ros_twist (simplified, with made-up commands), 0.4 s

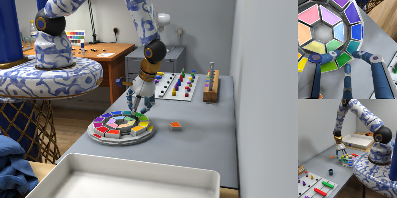R 408 -61 829, -34 17 -92, 1 98 18, 37, tips 0 -28 147, 19 12 145, -24 15 147. Base. Camera 716 -1038 1253, -24 91 -35, 97 25 -1

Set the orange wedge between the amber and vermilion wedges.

twist: {linear: {x: 0.148, y: -0.014, z: 0.049}, angular: {x: 0.00, y: -0.03, z: -0.57}}
gripper: {position: 0.048}
thumb: {thumb_x: 0.000, thumb_y: -0.011, thumb_z: 0.000}
index: {index_x: 0.019, index_y: 0.010, index_z: 0.002}
middle: {middle_x: -0.009, middle_y: 0.003, middle_z: 0.000}
cmd_vel: {linear: {x: 0.000, y: 0.000}, angular: {z: 0.000}}
